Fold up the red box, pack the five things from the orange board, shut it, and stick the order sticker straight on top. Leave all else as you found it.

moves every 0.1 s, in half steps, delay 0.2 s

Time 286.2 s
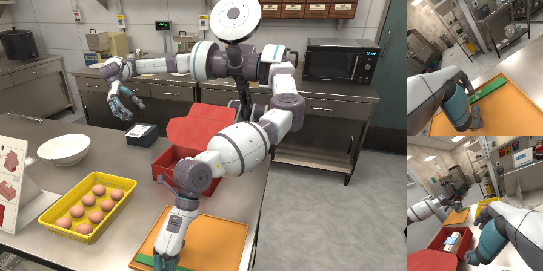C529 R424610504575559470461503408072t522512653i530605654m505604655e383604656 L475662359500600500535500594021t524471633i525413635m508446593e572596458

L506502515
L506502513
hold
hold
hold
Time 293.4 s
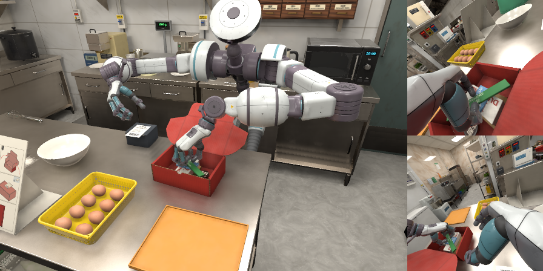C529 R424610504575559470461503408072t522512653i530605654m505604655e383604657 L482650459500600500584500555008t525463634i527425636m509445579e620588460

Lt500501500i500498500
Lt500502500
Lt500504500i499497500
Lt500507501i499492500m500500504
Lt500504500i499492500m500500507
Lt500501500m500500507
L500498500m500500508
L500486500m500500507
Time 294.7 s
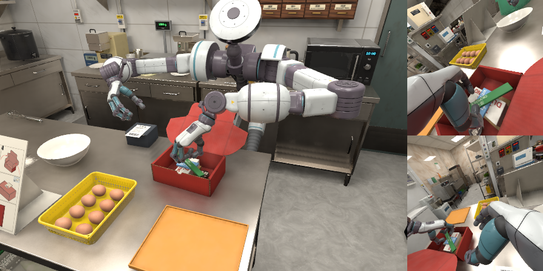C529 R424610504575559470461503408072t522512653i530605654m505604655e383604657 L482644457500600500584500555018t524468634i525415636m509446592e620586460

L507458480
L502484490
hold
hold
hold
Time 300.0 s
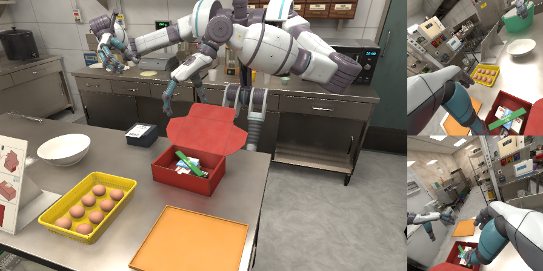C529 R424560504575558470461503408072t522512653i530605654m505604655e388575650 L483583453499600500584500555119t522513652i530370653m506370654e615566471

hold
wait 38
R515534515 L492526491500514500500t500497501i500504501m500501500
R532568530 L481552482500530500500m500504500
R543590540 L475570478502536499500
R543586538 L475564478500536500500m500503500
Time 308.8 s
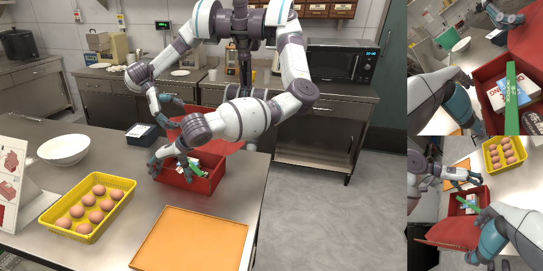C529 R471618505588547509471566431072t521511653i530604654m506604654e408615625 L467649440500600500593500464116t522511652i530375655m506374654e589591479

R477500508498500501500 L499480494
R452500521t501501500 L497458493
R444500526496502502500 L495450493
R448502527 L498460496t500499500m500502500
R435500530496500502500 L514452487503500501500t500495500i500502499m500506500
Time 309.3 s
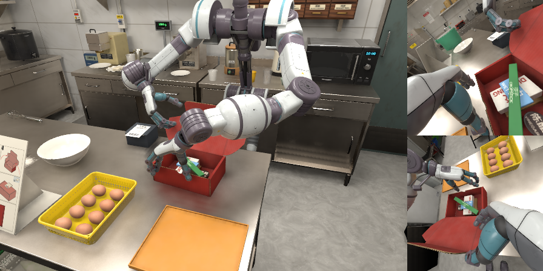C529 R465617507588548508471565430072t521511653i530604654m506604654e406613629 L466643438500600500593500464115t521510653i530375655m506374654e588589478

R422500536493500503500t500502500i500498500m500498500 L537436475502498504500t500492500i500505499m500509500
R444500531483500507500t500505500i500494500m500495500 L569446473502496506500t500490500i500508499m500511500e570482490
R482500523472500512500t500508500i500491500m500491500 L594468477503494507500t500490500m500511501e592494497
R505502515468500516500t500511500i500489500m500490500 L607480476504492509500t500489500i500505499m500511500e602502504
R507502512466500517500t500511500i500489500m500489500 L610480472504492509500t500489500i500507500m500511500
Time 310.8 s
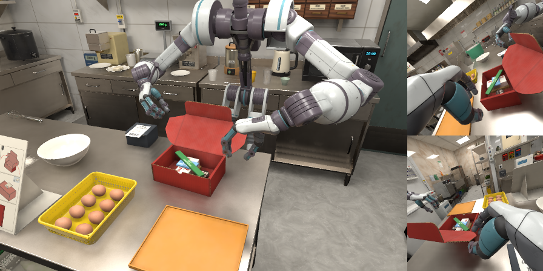C529 R451619520569565467460497408028t522534652i530582654m506583654e418613674 L526619431472596507595529488041t521473654i529411655m506412655e652586491

R506508515465500515500i500502501m500501500 L563488549513476529500t500499500i500501500e600488581
R506508513467500514500 L554492551511476530500t500491498i500506499m500502499e594482581
R505508511469500513500 L546498550510480528500t499500500i500501500m500499500e579478573
R502506510472500512500 L536502548511482526500t500497500i500502500m500501500e563484566
R502508510474500511500e530506524 L529506542510484524500t500504501i500498501m500498501
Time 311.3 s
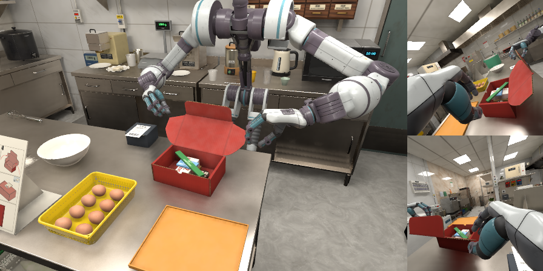C529 R451621523559560446463461416030t522533653i530583654m506584654e429617686 L544614444445583506583554512027t522465652i529417654m506418654e679584512

R501508508476500510500e551528517 L522510541508484523500
R503508507477502508500 L519510540507484521500
R503506507477500508500e583558501 L518512542506486519500
R503506507478500510500e587560495 L515514544509486520500
R503506507477500512500e591558489 L513516545509484520500
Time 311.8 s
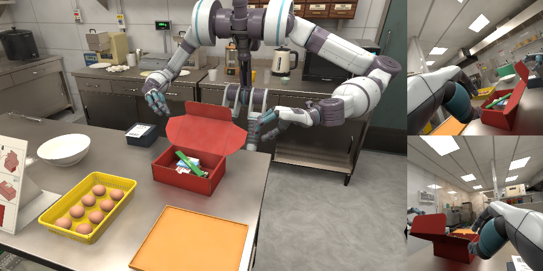C529 R451622525553553434467442426030t522533653i530583654m506584654e440622692 L550615453430572502570567526031t522467653i529416655m506416655e692583528

R503506507475500513500e605562481 L510520548508482523500
R502504510471500513500e623570467 L509522557508480525500
R502506510472500512500e614562462 L511530565510480528500
L510530570510478528500
R502500499 L509528570511476530500
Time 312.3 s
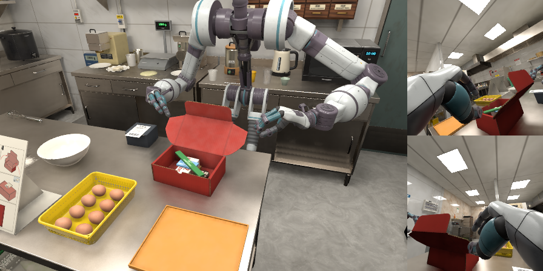C529 R452623528548541422474422443030t522533653i530583654m506584654e466638688 L553619467417556494549576542031t522467653i529416655m506416655e695597549

L507530571511476530500
L506526559508480525500
L503514533504488514500
hold
R501502497500500500500
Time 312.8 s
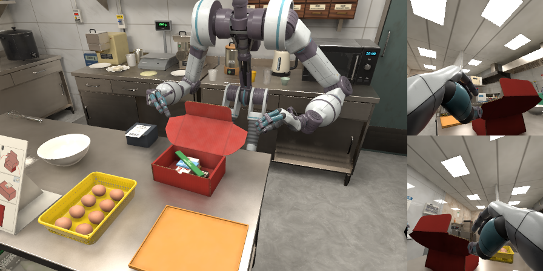C529 R452623528547539421476419446030t522533653i530583654m506584654e474642685 L555624483409536481521581555031t522468653i529416655m506416655e683623590

L499502498
hold
hold
hold
L498502501
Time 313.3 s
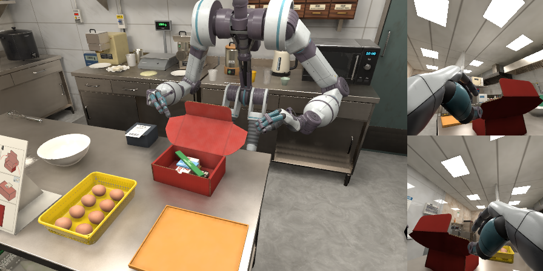C529 R452623528547539421476419446030t522533653i530583654m506584654e475642685 L555624483408535481520581555031t522468653i529416655m506416655e681625593

hold
hold
hold
R511506471504498500500 L470506491504502498500e486514478
R524514440509496501500 L439514480509502496500e472528455
R529518426510496502500 L425518473509500496500e463534449
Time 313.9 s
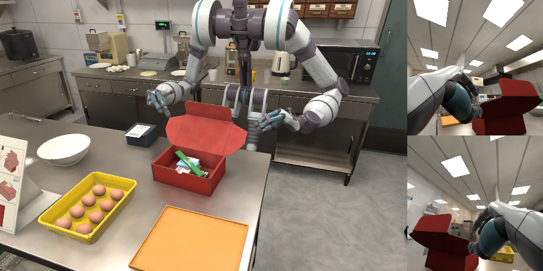C529 R452623528547539421476419446030t522533653i530583654m506584654e475642685 L555625483408535481520581555031t522468653i529416655m506416655e681625593

R527520432507498501500 L431520475507500497500e463532455
R529520446504500500500 L441518484
R528520459 L452518490502500499500
R516514478 L472512495
R505506491
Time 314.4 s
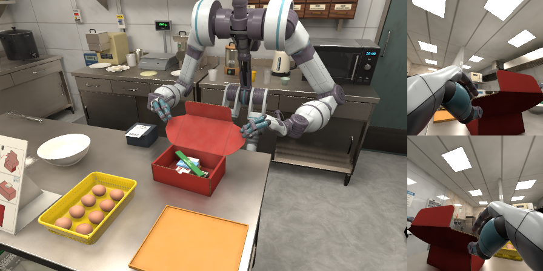C529 R459628512549544425478423441030t522533653i530583654m506584654e463643676 L539629478409538484522577560031t522468653i529416655m506416655e672633583

hold
Rt500501500i500499500m500499500 Lt500498500i500502500m500502500
Rt500504500i500496500m500496500 Lt500495500i500506500m500505500
Lm500506500
Ri500495500m500496500 Lt500496500i501506500m500506500
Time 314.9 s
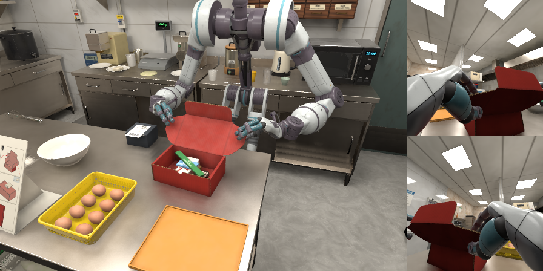C529 R461630509549544424478423441030t522533653i530583654m506584654e463644673 L535630477409539484522577560030t522467653i529417655m506417655e670634581

Rt500503500i500495500m500496500 Lt500497500i501506500m500506500
Ri500495500m500496500 Lt500497500i500506500m500506500
Rt499503500i500495500m500496500 Lt499497501i500506500m500506500
Rt499503500i500495500m500496500 Lt499496500i500506499m500506499
Ri500495500m500496500 Lt500496500i500506500m500506500
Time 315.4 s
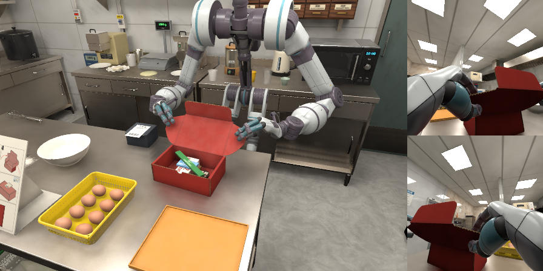C529 R461630509549544424478423441018t522538653i530576655m506578654e463644673 L535630477409539484522577560015t522461653i530426655m506426655e670634581

Rt500503500i500495500m500495500 Lt500494500i500506500m500505500
Rt500503500i500495500m500495500 Lt500495500m500505500
Rt500504500i500495500m500495500 Lt500495500m500499500
Rt500498500i500495500m500495500 Lt500495499i500504499m500502499
Ri500497500m500495500 Lt502484495i499511496m500506497
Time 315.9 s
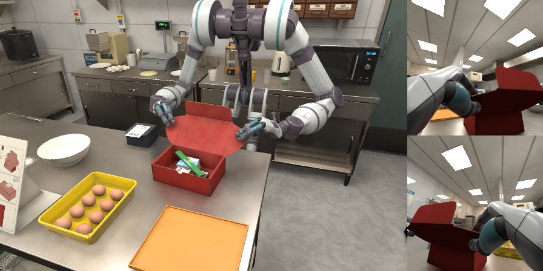C529 R461630509549544424478423441009t521541653i530569655m506572654e463644673 L535630477409539484522577560002t521456654i530433655m506433655e670634581

Rt500503500i500498499m500500499 Lt503475490i499518492m500510495
Rt501514497i500493497m500498499 Lt503472488i499520491m501510495
Rt503524493i499487494m500496497 Lt503471488i499520491m501511495
Rt504528489i499483492m501493496
Ri499482492m501493496
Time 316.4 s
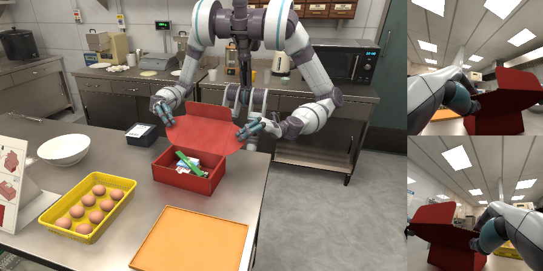C529 R461630509548544424478423441001t521543653i530563654m506566654e463644673 L535630477409539484522577560000t522453653i533436655m506435654e670634581

Ri499481491m501492496 Lt504471488
hold
Rt503525490
Ri494482492m500493497
R502498499501498502500 L499500498499502498500
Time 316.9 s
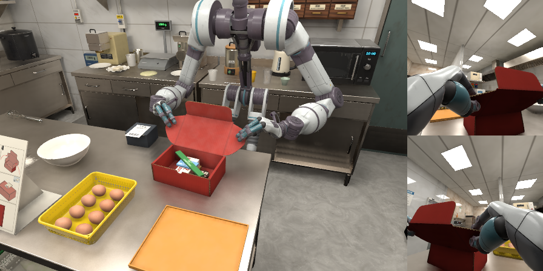C529 R461630509549544424478423441000t523546652i533563654m507565653e463644673 L535630478409538484522577560000t520453653i525436654m506435654e670634581

R499492492508488509500 L495492493499510487500e537464440
R495484485516480517500 L492484486498520475500e567424384
R493480479520476522500 L487476480495526469500e576396352
R493482479520474522500 L487480480497526468500e564386350
R496482480520472522500 L488480481497528468500
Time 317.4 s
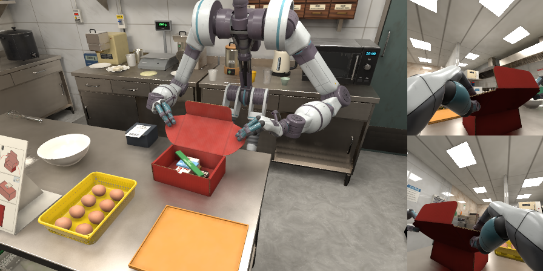C529 R461628508551551430486425435000t521546652i529563654m506564653e450639672 L534629477412545490532576557000t520453653i525436654m506436654e676628570

R498482481520472522500 L488480483495528469500e529390365
R499482478520474522500 L488478483496528471500i503521491e505418391
R498482479520474522500 L487480484498528470500e489442409
R499484478518472521500 L484480483498530470500e476454414
R500484476519470520500 L482482484496530471500t502470487i499519491m500508496e467464418
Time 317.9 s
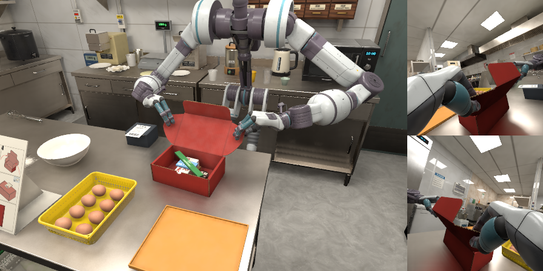C529 R460624504553571453516438423000t521546653i529563654m506563653e421624659 L531625473426567507563565543000t521453653i526436654m506436654e686602536

R500486476519470520500t504527489i500480490 L482482484496530471500e457478425
R500486476519472520500 L481484486499530472500
R503486477517472519500 L481484486499532472500t499470487i495518492m501506497
R505486476517470519500 L479486487499532472500
R507488475519468518500 L477486488497534473500
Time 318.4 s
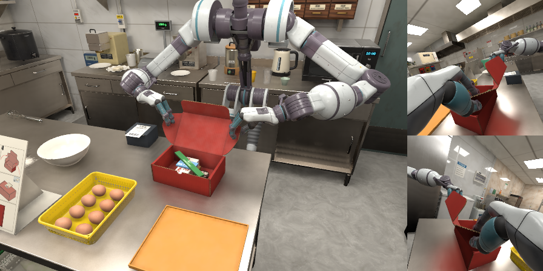C529 R460622499548586479545456422000t522546653i530563654m506563653e408614637 L528622470449584522586546522000t525454654i535436655m505437654e676595516

R507490475518468516500 L476488489498534475500
R507490475518468516500m500496498 L476490489500534474500
R508492477518468516500 L476492491500534474500
R509492476516468517500 L477492492499534477500
R510494478516466517500 L477494492499536477500
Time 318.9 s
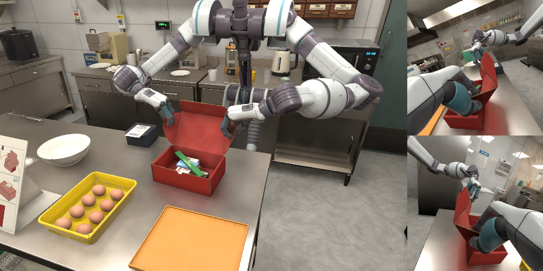C529 R462620494536593505569476432000t522546653i530563654m506563653e404608613 L523620467478592531597525495000t525454654i535436655m506437654e658595500

R512494477517466514500 L476494495500536476500t497470487i493520491
R512494477517466514500 L476494495500536476500
R513498479517466514500 L475498498500536476500
R514496481515466515500 L475498498499536478500
R514498483514464513500e523466416 L477498501499538478500e412474464
